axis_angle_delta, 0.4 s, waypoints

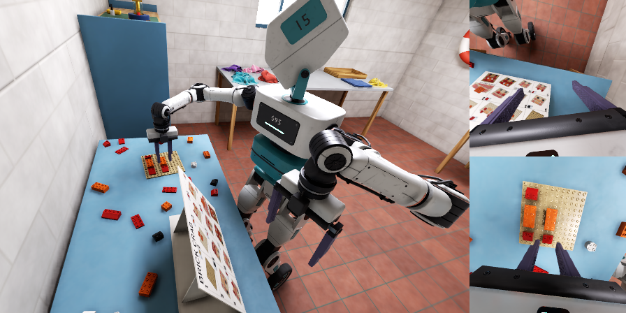R 438 -386 840, 0 0 -100, -98 21 0, 42. L 420 339 1070, 0 0 -100, 0 100 0, 128. Base. Camera 778 481 1533, -55 -60 -58, -78 61 12

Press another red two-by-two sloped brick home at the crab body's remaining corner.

right position: 0.0 -0.1 0.0
left position: 0.0 -0.1 0.0
base: 0.4 0.0 -4.5
